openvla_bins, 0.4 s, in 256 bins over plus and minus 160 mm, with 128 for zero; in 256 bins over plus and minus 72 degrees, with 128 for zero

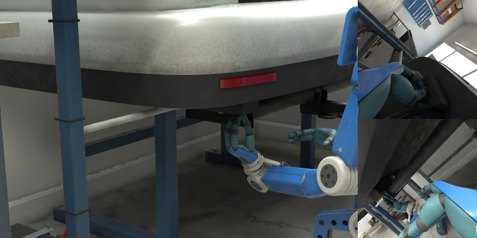R 376 63 1734, -72 16 -68, -70 -14 70, 96, tips 15 -12 123, 21 106 124, 4 106 125. L 167 -1 1630, -3 -97 -22, 79 -16 59, 5, tips 18 -36 123, 23 -58 124, 6 -54 123. Base. Camera 547, -2 -98 -22

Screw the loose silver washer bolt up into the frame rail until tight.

128 128 128 128 128 128 255 128 128 128 128 128 128 128 128 128 128 128 128 128 127 128 0 127 129 129 128 128 128 128 128 128 128 128 128
